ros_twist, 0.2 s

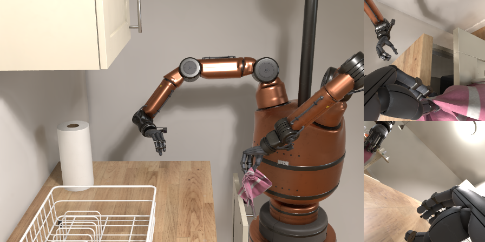R 542 -281 969, 26 63 -74, 28 68 68, 30, tips 13 18 104, 18 60 106, 3 61 105, -11 61 103. L 428 68 955, 31 -4 -95, -6 100 -6, 0, tips 13 -32 105, 21 -43 106, 3 -45 105, -11 -39 103. Camera 1668 1024 1694, -65 -68 -33, -72 69 -1

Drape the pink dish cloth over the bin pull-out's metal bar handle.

right_twist: {linear: {x: 0.000, y: 0.000, z: 0.000}, angular: {x: 0.00, y: 0.00, z: 0.00}}
right_gripper: {position: 0.030}
right_thumb: {thumb_x: 0.000, thumb_y: 0.000, thumb_z: 0.000}
right_index: {index_x: 0.000, index_y: 0.000, index_z: 0.000}
right_middle: {middle_x: 0.000, middle_y: 0.000, middle_z: 0.000}
right_ring: {ring_x: 0.000, ring_y: 0.000, ring_z: 0.000}
left_twist: {linear: {x: -0.023, y: 0.025, z: 0.007}, angular: {x: 0.06, y: 0.06, z: -0.11}}
left_gripper: {position: 0.000}
left_thumb: {thumb_x: 0.000, thumb_y: 0.000, thumb_z: 0.000}
left_index: {index_x: 0.000, index_y: 0.000, index_z: 0.000}
left_middle: {middle_x: 0.000, middle_y: 0.000, middle_z: 0.000}
left_ring: {ring_x: 0.000, ring_y: 0.000, ring_z: 0.000}
